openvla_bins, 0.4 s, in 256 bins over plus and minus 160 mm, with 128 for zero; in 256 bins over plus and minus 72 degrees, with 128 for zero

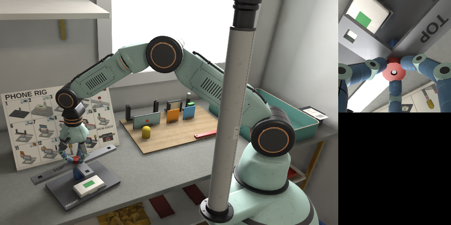R -336 164 1022, -9 87 48, -80 -35 48, 24, tips 0 -20 146, 18 7 145, -18 12 147. Base. Camera 772, 8 -87 -48

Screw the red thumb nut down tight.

128 128 128 127 137 133 17 128 128 128 127 129 128 128 127 127 128 128 128
